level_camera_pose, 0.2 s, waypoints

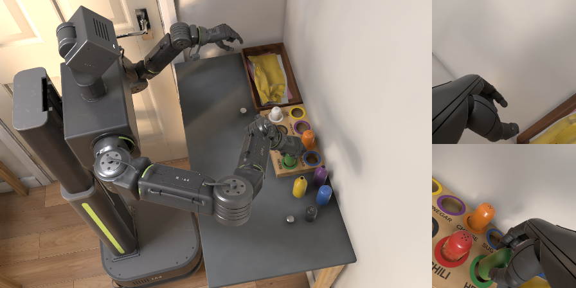R 168 1228 708, 7 100 0, 99 -7 9, 27, tips 13 17 104, 20 55 105, 5 59 105, -9 36 47, -18 35 43. L 0 1115 1085, 60 79 12, -77 62 -15, 17, tips 12 -19 105, 13 -61 106, 5 -36 62, -8 -34 55, -18 -33 50. Base. Camera 1311, -5 85 52, 100 6 0
R542807427507600500599493509027t500500500i500500500m500500500r500500500l500500500 L500779521560579512423562485017t500500500i500500500m500500500r500500500l500500500 B500500500

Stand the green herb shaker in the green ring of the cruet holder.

R542809427507600500599493509012t500515497i499495499m500492498 Li500499501m500500499r500500499l500500499
